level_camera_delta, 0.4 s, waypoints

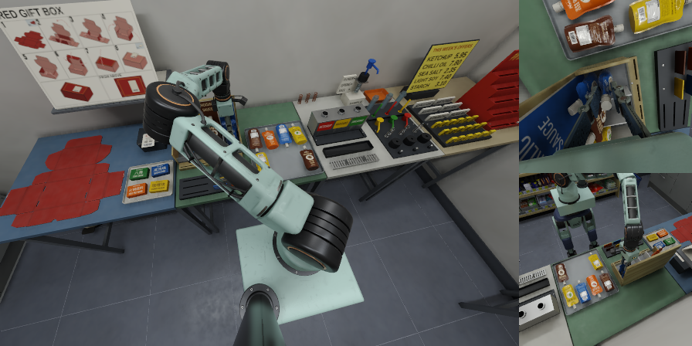R -145 624 607, -1 100 2, 21 2 -98, 25. Base. Camera 758, 0 87 50, 100 0 0

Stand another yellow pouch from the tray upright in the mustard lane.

R513500503500500500500 B500500500
